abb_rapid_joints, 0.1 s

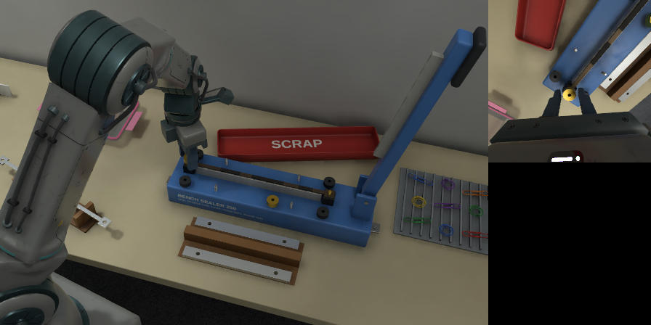R joints 34 28 38 116 -26 43 -124, 501 -27 97, 1 -1 -100, -59 -80 0, 34. Torso joints 497. Base. Camera -138 -466 951, 60 29 -75, 45 -89 2
MoveAbsJ [34.5,27.8,38.2,116.4,-25.6,43.5,-124.1], vmax, fine, tool0;
g_MoveTo 33.5;
Set_torso [497.1];
Set_base [0.0,0.0,0.0];

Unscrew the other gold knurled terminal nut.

MoveAbsJ [28.8,26.2,31.1,116.2,-20.8,42.6,-100.4], vmax, fine, tool0;
Set_base [-0.1,0.0,0.0];
